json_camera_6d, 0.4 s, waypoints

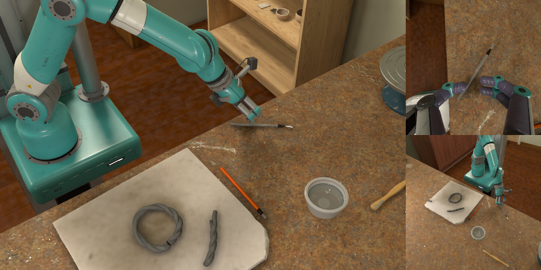R 109 -49 1075, 54 53 65, 49 43 -76, 20, tips 0 -18 108, 10 16 109, -10 16 109. Camera 791, -4 -69 -73
{"arm": {"position": [0.109, -0.049, 1.075], "rotation": [0.685, -0.728, 0.033, 0.492, 0.430, -0.757], "gripper": 0.020, "thumb": [0.000, -0.018, 0.108], "index": [0.010, 0.016, 0.109], "middle": [-0.010, 0.016, 0.109]}}

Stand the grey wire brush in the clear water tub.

{"arm": {"position": [0.111, -0.026, 1.103], "rotation": [0.685, -0.727, 0.047, 0.495, 0.419, -0.761], "gripper": 0.020, "thumb": [0.000, -0.018, 0.108], "index": [0.010, 0.016, 0.109], "middle": [-0.010, 0.016, 0.109]}}
